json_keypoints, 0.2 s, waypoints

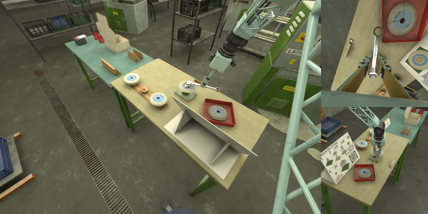R 729 551 144, -7 24 -97, -93 -36 -2, 19. Camera 34 265 725, 45 45 -77, 71 -70 0
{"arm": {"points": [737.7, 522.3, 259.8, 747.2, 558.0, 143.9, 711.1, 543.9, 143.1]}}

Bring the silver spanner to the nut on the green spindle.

{"arm": {"points": [725.9, 518.0, 260.9, 731.6, 550.1, 144.6, 703.8, 542.3, 144.6]}}
